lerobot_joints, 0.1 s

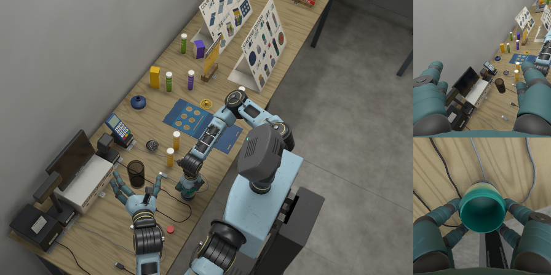R joints 65 37 -102 116 59 -77 -161, 333 -91 76, 1 -1 -100, -41 -91 1, 57, tips 20 -36 130, 19 37 131, -19 24 130, -19 -24 130. L joints 13 66 37 141 -74 67 -104, 379 190 575, 65 -71 -29, -76 -55 -35, 112, tips 19 66 131, 19 -66 131, -19 -66 131, -19 66 131. Torso joints 862. Base. Camera -11 645 1737, 20 -51 -84, -88 -48 7
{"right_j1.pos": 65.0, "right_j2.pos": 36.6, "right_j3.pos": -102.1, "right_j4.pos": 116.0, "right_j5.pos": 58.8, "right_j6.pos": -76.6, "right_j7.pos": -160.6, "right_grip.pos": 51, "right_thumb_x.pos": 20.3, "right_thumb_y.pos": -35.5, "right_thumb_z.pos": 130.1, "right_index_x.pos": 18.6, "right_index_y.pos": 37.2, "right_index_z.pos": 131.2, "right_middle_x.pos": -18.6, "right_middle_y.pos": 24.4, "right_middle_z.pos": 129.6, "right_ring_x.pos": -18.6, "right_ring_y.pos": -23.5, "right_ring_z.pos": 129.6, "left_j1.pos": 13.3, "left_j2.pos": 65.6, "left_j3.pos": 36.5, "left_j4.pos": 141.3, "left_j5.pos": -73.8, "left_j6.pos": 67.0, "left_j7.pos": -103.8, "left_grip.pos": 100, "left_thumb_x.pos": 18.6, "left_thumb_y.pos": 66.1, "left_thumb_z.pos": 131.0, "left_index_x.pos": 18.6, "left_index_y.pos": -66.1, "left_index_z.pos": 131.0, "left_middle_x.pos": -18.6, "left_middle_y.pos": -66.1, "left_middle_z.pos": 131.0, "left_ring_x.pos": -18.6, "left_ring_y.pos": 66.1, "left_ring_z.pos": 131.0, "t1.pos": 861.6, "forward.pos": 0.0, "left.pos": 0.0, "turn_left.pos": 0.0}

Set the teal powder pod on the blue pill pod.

{"right_j1.pos": 64.4, "right_j2.pos": 36.4, "right_j3.pos": -102.4, "right_j4.pos": 115.2, "right_j5.pos": 58.1, "right_j6.pos": -76.0, "right_j7.pos": -160.7, "right_grip.pos": 37, "right_thumb_x.pos": 18.3, "right_thumb_y.pos": 1.3, "right_thumb_z.pos": 117.1, "right_index_x.pos": 22.6, "right_index_y.pos": -16.8, "right_index_z.pos": 102.2, "right_middle_x.pos": -13.6, "right_middle_y.pos": -12.6, "right_middle_z.pos": 111.6, "right_ring_x.pos": -13.6, "right_ring_y.pos": 11.5, "right_ring_z.pos": 111.6, "left_j1.pos": 13.3, "left_j2.pos": 65.6, "left_j3.pos": 36.5, "left_j4.pos": 141.3, "left_j5.pos": -73.8, "left_j6.pos": 67.0, "left_j7.pos": -103.8, "left_grip.pos": 100, "left_thumb_x.pos": 18.6, "left_thumb_y.pos": 66.1, "left_thumb_z.pos": 131.0, "left_index_x.pos": 18.6, "left_index_y.pos": -66.2, "left_index_z.pos": 131.0, "left_middle_x.pos": -18.6, "left_middle_y.pos": -66.2, "left_middle_z.pos": 131.0, "left_ring_x.pos": -18.6, "left_ring_y.pos": 66.2, "left_ring_z.pos": 131.0, "t1.pos": 861.6, "forward.pos": 0.0, "left.pos": 0.0, "turn_left.pos": 0.0}
